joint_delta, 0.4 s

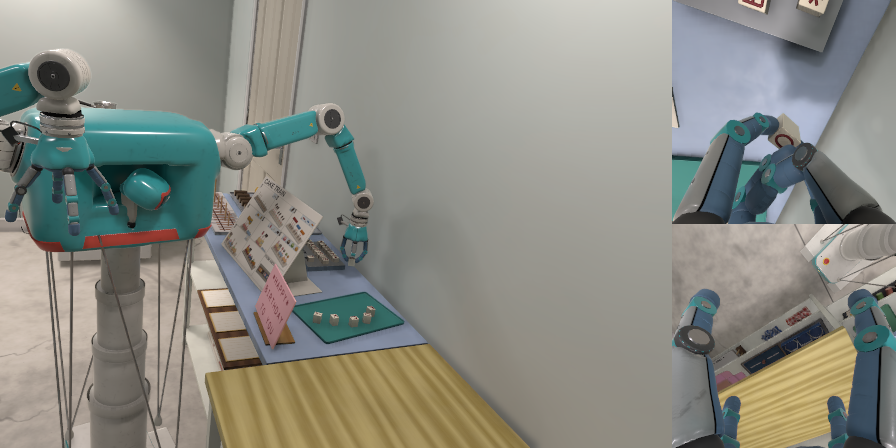R joints 92 52 -50 93 104 -116 -24, 442 -197 442, 0 0 -100, 0 100 0, 126, tips 0 -73 123, 72 0 123, 0 72 123, -72 0 123. L joints 10 114 -84 89 -30 29 82, 99 725 80, 0 0 -100, -77 64 0, 0, tips 0 -24 80, 15 0 125, 0 5 97, -15 0 124. Torso joints 536. Base. Camera 1288 -327 759, -73 59 -34, 58 80 15

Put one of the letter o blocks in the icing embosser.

L506542299599898407250500t500500505i486500493m500507489r515500493 B500500500
